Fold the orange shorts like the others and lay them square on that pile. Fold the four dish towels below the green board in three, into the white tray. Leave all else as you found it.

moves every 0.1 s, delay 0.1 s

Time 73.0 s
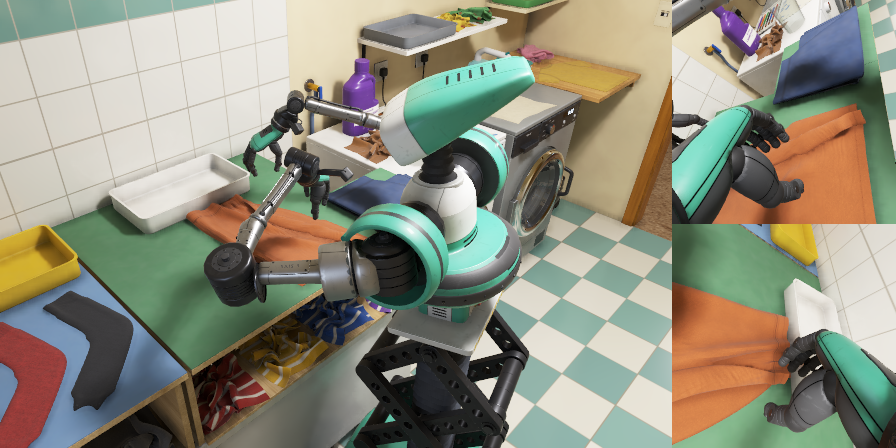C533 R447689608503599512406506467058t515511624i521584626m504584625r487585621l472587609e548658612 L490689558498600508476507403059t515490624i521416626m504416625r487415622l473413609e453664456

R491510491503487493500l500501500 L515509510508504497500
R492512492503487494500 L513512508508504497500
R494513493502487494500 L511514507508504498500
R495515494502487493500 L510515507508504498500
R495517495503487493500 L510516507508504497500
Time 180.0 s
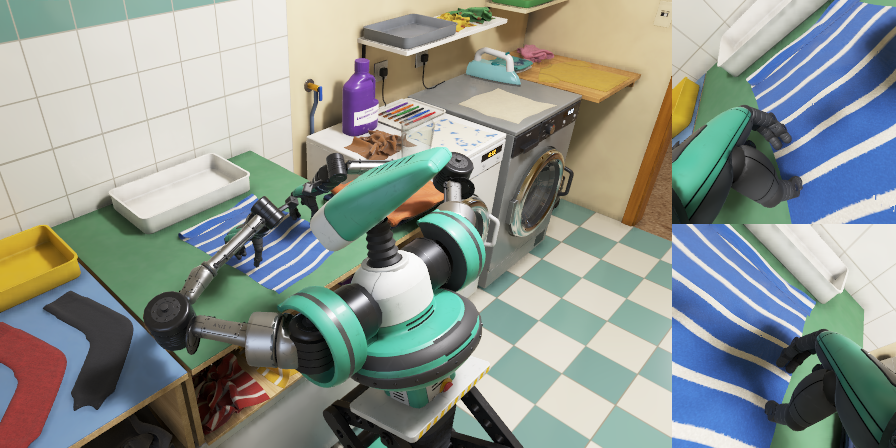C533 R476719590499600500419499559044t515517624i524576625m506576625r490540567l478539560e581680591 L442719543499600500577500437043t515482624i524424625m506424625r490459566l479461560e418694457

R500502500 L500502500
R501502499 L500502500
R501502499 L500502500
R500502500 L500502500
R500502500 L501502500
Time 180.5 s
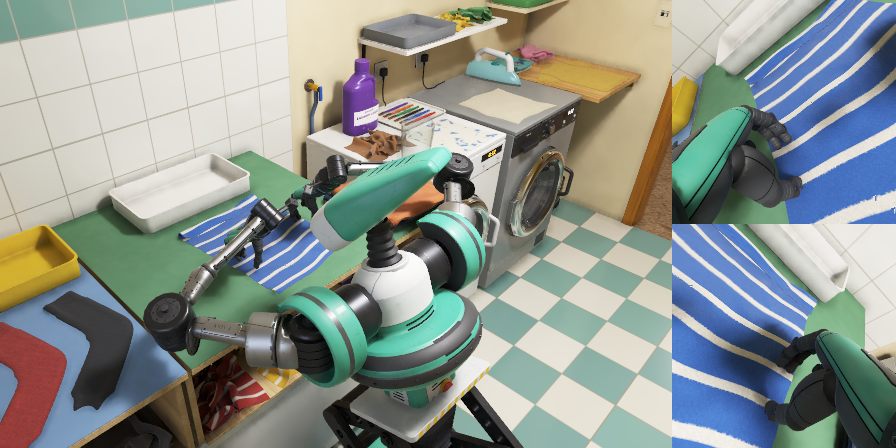C533 R477720590499600500419499559044t515517624i524576625m506576625r490540567l478539560e581681591 L442721543500600500577500437043t515482624i524424625m506424625r490459566l479461560e418694457

R500502500 L501502499
R500502500 L500502499
R500502500501500500500
R500502499 L500501500
R501502499 L500502500
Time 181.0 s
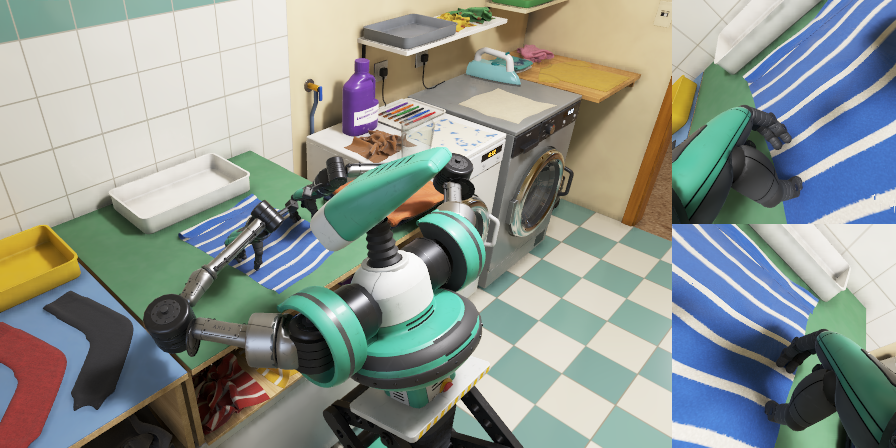C533 R476721590499600501419499559044t515517624i524576625m506576625r490540567l478539560e581681592 L442722543500600500577500437043t515482624i524424625m506424625r490459566l479461560e418695457

R501502500 L500502500
R500502500 L500502500
R500502500 L500502500
R500502500 L500503500
Lm500499500
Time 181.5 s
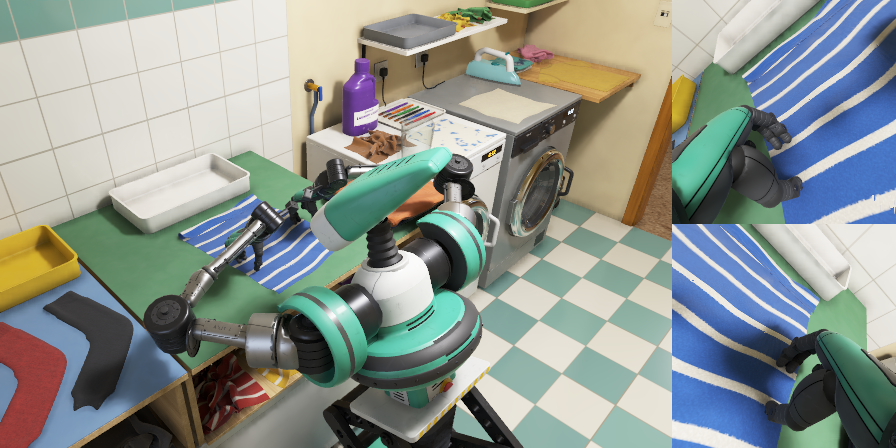C533 R477722590499600501419499559043t515517624i524576625m506576625r490540567l478539560e581681592 L442722543499600500577501437044t514482624i524424625m506424625r490459566l479461560e418695457

Lt501501501m500499501
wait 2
Lm501499500
R500502500499500499500 L500503500499500499500
L500502500t502501500
R499502501499500499500
Rt500499501 L501502500499500499500
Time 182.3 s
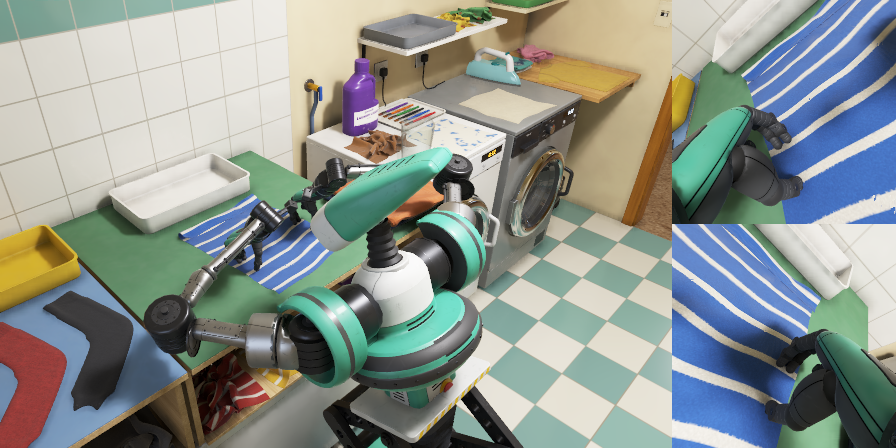C533 R476722590500600500419500559043t515517624i524576625m506576625r490540567l478539560e581681592 L441722543500600499577499437044t515482624i524424625m507424625r490459566l479461560e418695457

R500502500499500499500 Lt501501500
Rm500500501 Lt500501500m500499501
Ri500501500 L500502500500500500500t499500500
Lm499499501
hold
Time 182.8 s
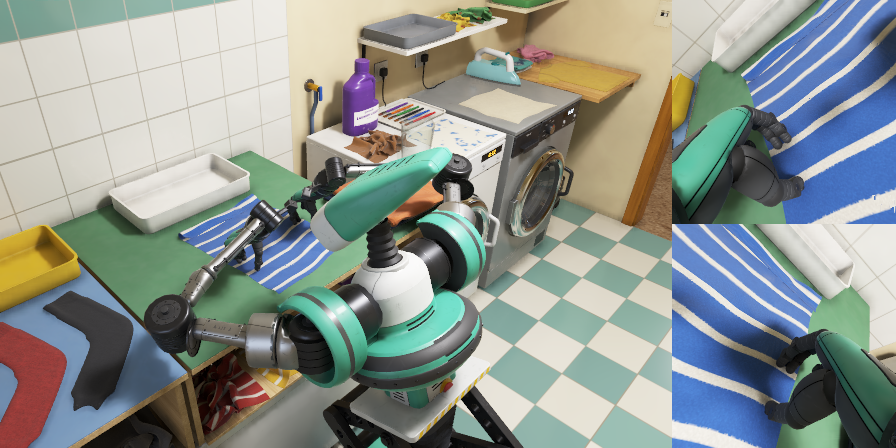C533 R476722590501600499419501559043t515517625i524576625m506576625r490540567l478539560e581681592 L441722543501600499578499437044t516483624i524424625m507424625r490459566l479461560e418695457

Rt500505499i500496500m500496500 Lt499496500i500504500m500503501
Rt500506499i500495500m500495500 Lt500495500m500504500
Ri500495500 Lt500495500i500505500m500505500
Rt500504500i500495500m500495500 Lt500495500i500504500m500505500
Rt500503500i500495500m500495500 L501502500t500496500i500504500m500504500
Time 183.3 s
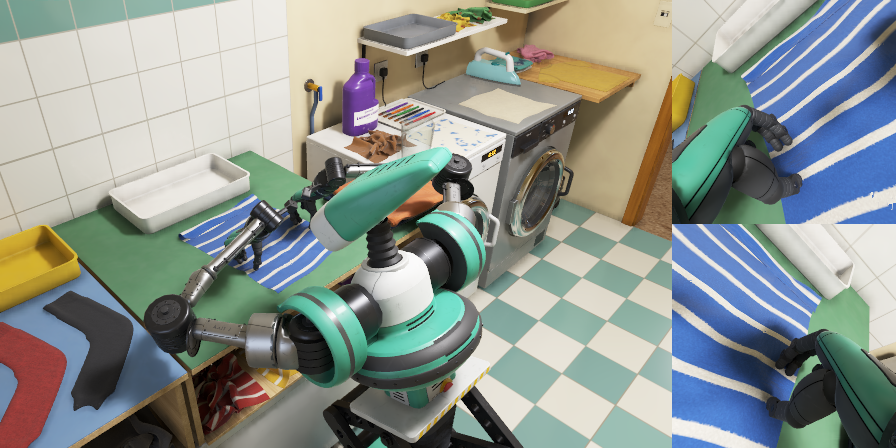C533 R476722590501600500419501559033t515523624i524572625m506571625r490540567l478539560e581681592 L441722543501600499578499437035t515478625i524429625m506428625r490459566l479461560e418695457

Rt500503500i500495500 Lt500496500i500504500m500504500
Rt500504500i500495500m500496500 Lt500495500i500504500m500504500
Rt500504500i500495500m500496500 Lt500495500i500504500m500504500
Rt500504500i500494500m500496500 Lt500494499i500505500m500504500
Rt500504500i500494500m500495500 Lt500494499i500505500m500504500
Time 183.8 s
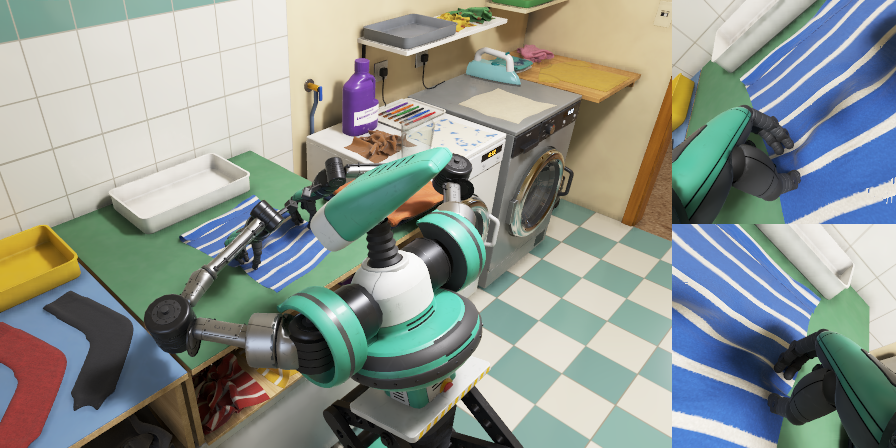C533 R476722590501600499419501559021t515528624i524565626m506564625r490540567l478539560e581681592 L442722543501600499578499437023t515472624i524435625m506434625r490459566l479461560e418695457

Rt500504500i500494500m500495500 Lt500495500i500505500m500504500
Rt500505500i500494500m500495500 Li500505500m500504500
Rt500505500i500494500m500495500 Lt500497500i500505500m500504500
Rt500505500i500493499m500495500 L500503500t500495500i500505500m500504500
R500502500t500505500i499493499m500495500 L500503500t500495500i500505500m500504500
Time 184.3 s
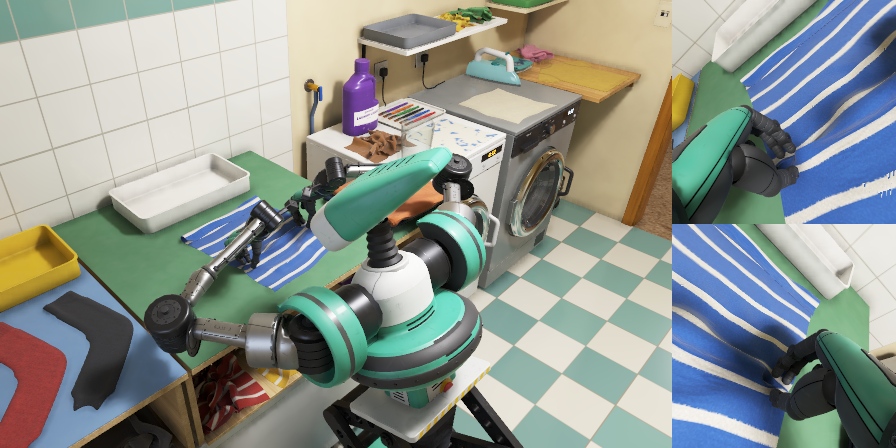C533 R476722590501600499419501559008t515534625i524557626m506557625r490540567l478539560e581681592 L442722543501600499578499437013t515468625i524441626m506440625r490459566l479461560e418695457

Rt500505500i499494500m500495500 Lt500495500i500505500m500504500
Rt500506500i500495500m500495500 Lt500494500i500506500m500505501
R500502500t500506499i500494499m500495500 L500502500t500493499i500506499m500505500
Rt500507499i500494498m500495500 Lt500493499i500507499m500505500
Rt500505499 Lt500492500i500506499m500506500
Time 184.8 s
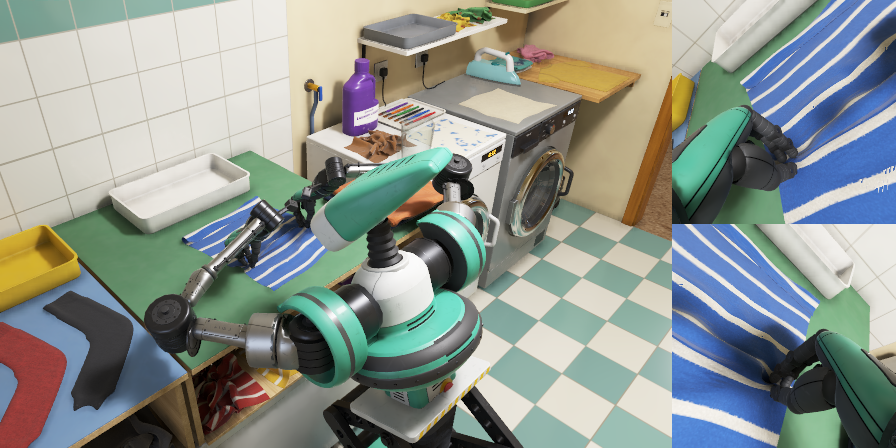C533 R476722590501600499419501559000t516537625i524550625m506552626r490540567l478539560e580681592 L442722543501600499578499437002t514464625i524448626m507445626r490459566l479461560e418695457

Rt502522491i497491496m499491494r500500498l501500498 Lt501497499m500506500
Rt504537481i494484493m498483489r500500497l501500497 Lm500507499
Rt506544472i493480489m497480485 Lt502483494i497506498m499508496r500500499l500500499
Rt506538475m498483488r500500497l501500497 Lt504466485i495513494m498514491r500500497l500500497
Rt506535476r500500497 Lt506453473i493519489m497520486l501500497
